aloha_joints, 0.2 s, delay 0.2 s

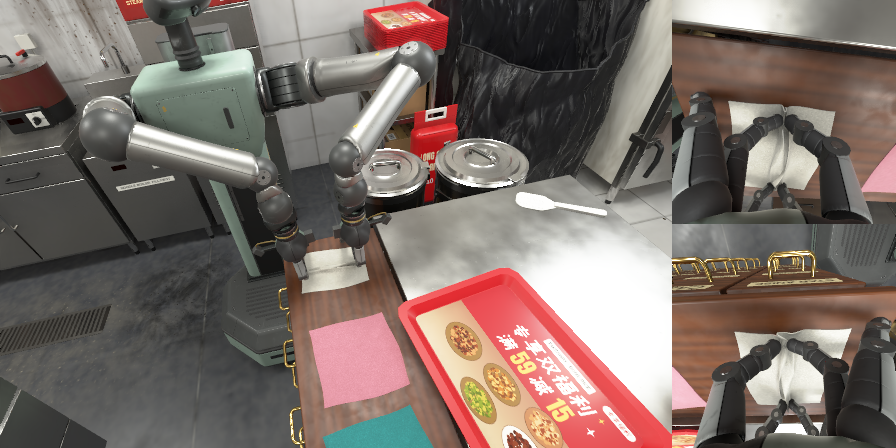R joints 109 -16 -119 87 -51 18 14, 436 171 2, 0 10 -99, -100 -3 -1, 5, tips 0 -12 143, 23 94 136, 0 11 145, -23 94 136. L joints 115 58 -130 121 -68 2 -30, 436 318 3, 1 0 -100, 100 3 1, 0, tips 0 9 145, 23 -86 142, 0 -8 147, -23 -86 142. Torso joints 636. Camera 1073 215 729, -74 7 -67, 19 98 -11
[2.012, 1.014, -2.268, 2.108, -1.182, 0.030, -0.524, 0.00, 0.000, 0.009, 0.145, 0.023, -0.086, 0.142, 0.000, -0.008, 0.147, -0.023, -0.086, 0.142, 1.899, -0.271, -2.075, 1.516, -0.885, 0.314, 0.242, 0.04, 0.000, -0.012, 0.143, 0.023, 0.094, 0.136, 0.000, 0.011, 0.145, -0.023, 0.094, 0.136, 0.636]

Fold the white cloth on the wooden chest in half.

[2.005, 1.013, -2.271, 2.104, -1.179, 0.030, -0.527, 0.00, 0.000, 0.001, 0.141, 0.023, -0.089, 0.140, 0.000, 0.006, 0.141, -0.023, -0.089, 0.140, 1.921, -0.262, -2.056, 1.526, -0.899, 0.332, 0.244, 0.08, 0.000, -0.014, 0.144, 0.023, 0.101, 0.131, 0.000, 0.012, 0.146, -0.023, 0.101, 0.131, 0.635]
